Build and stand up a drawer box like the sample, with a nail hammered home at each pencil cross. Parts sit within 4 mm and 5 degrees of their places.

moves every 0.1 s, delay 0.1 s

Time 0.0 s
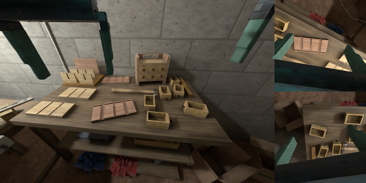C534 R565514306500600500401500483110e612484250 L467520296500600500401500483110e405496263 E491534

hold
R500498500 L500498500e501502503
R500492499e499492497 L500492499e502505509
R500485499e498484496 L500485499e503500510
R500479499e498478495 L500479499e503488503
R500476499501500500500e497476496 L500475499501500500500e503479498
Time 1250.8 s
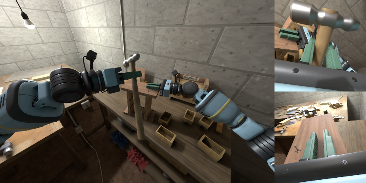C534 R510568370408510538539499592013e606577288 L496536334583508555552457427023e384564279 E496535

L490499494515495507500
L490499495516495507500
L490499495515495507500
L491499495513496506500
L492499496512497505500
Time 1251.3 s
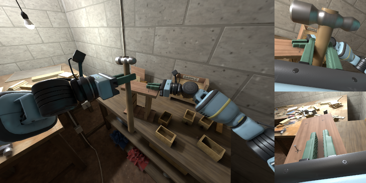C534 R510568370408510538539499592013e606577288 L491536330577502564563486424023e380566275 E496535

L494499497510497504500
L496499498507498503500
L498500500
L499500501501499501500
hold
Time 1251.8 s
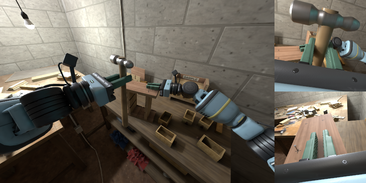C534 R510568370408510538539499592013e606577288 L488535328575497566566500425023e379567273 E496535

hold
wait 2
L500501502
hold
hold
L500500502
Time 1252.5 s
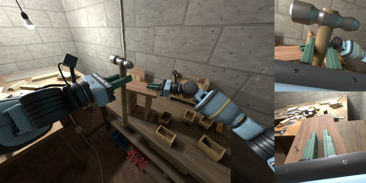C534 R510568370408510538539499592013e606577288 L488536328574498567567501426023e379567273 E496535

hold
hold
L500500502500500500510
L500500502500500500505
hold
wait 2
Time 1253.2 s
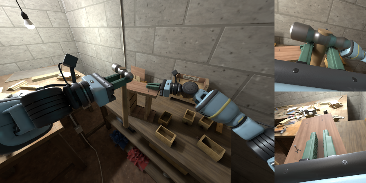C534 R510568370408510538539499592013e606577288 L488536328574498567567500426028e379567273 E496535

hold
hold
L500500501499500501500
hold
hold
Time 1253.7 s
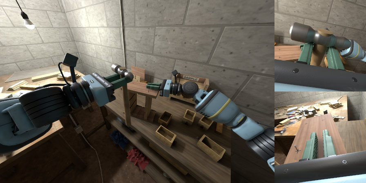C534 R510568370408510538539499592013e606577288 L488536328574499567567500426029e379566273 E496535

hold
hold
L500500502500500500472
hold
hold
hold
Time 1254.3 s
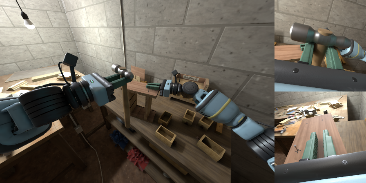C534 R510568370408510538539499592013e606577288 L488536328574499567567500426025e379566273 E496535

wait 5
L501499501
hold
hold
L500500501
hold
L502501503497501499500
L504501506494502497500
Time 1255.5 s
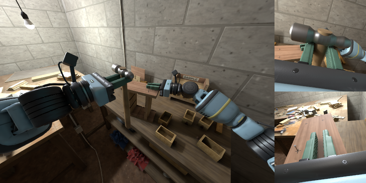C534 R510568370408510538539499592013e606577288 L488536328575500567567499425025e379566274 E496535

L507501508490503495500
L508502509487504494500
L510502510486505494500
L510502511485505493500
L510502511484505493500
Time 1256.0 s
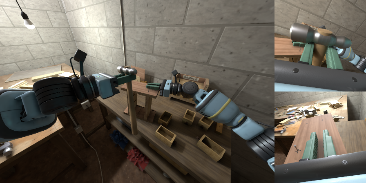C534 R510568370408510538539499592013e606577288 L493537332580506560559473424025e382563277 E496535

L510502511484505493500
L510501511484504493500
L511502510484504493500
L511502510485505493500
L510502511485505493500
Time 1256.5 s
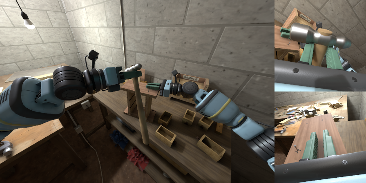C534 R510568370408510538539499592013e606577288 L498538337586512550547444432025e386561281 E496535

L510502511484505493500
L510501511484505492500
L510500510484504492500
L510501510484504493500
L510501510484505493500
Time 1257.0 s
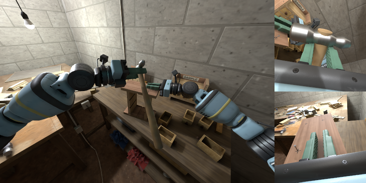C534 R510568370408510538539499592013e606577288 L504539342592513538532420449025e393561285 E496535

L510502511484505493500
L510501511484505493500
L510501511484505493500
L510501511484504493500
L510501511484504493500
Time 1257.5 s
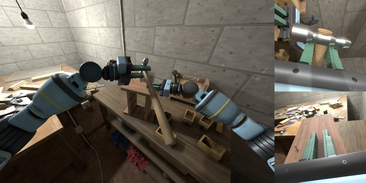C534 R510568370408510538539499592013e606577288 L510540347596510526517405474025e403566289 E496535

L510500511484505492500
L510501511484505492500
L510501510484504493500
L509501510485504494500
L507507509488504495500
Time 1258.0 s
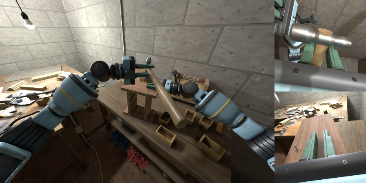C534 R510568370408510538539499592013e606577288 L515540353599502515502400504025e414570292 E496535

L505513507491502496500
L503517505494501497500e503510498
L501516502
L500511502
L500503501
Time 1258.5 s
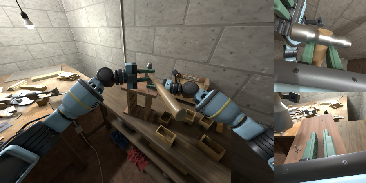C534 R510567370408510538539499592013e606577288 L516547354599500513498401511025e416574291 E496535

hold
hold
L499465499499500499500
L499446496499500498500e497469508
L500508497e496507496
L499598502499499500500e500560478
